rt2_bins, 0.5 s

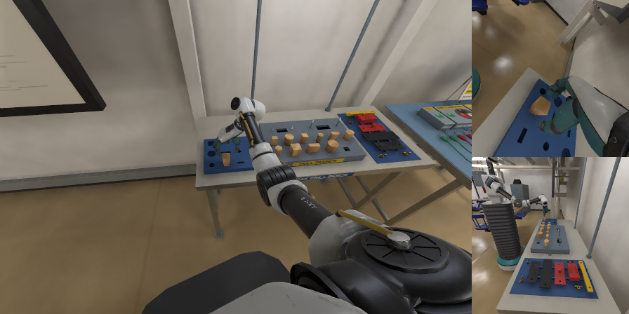R 582 -211 87, 0 0 -100, 28 96 0, 58, tips 14 10 125, 24 83 125, 6 83 125, -10 40 66, -21 39 60. Base. Head -23 49. Camera 66 -33 672, 61 -25 -75, -39 -92 0

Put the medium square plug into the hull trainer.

0 129 134 123 128 128 128 103 128 128 128 128 128 128 128 128 128 128 128 128 128 128 128 128 128 128 128 128
